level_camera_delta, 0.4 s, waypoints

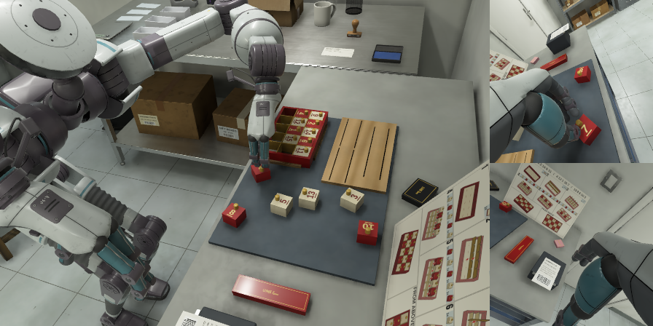R -258 482 346, -1 100 0, 93 1 -36, 119, tips 21 -14 152, 30 130 154, 6 130 155. L -18 679 818, 1 100 1, 9 -1 100, 15, tips 21 -40 153, 34 -76 155, 9 -75 154. Base. Camera 765, -6 65 76, 100 9 0

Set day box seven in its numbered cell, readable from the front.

R500500500t500500500 L497501495500511501501t500500500m500500500 B500500500
